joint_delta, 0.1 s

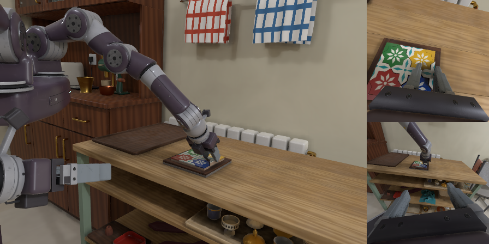R joints 84 71 -6 126 -125 -68 154, 247 -331 910, 70 66 -26, 71 -64 28, 94. L joints -28 69 45 20 120 -48 112, 618 57 794, 51 46 -73, 67 -74 0, 33. Torso joints 733. Base. Camera 324 -826 1120, 20 95 -22, 98 -20 4

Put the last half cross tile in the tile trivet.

L501497505501498501503490 B500500500
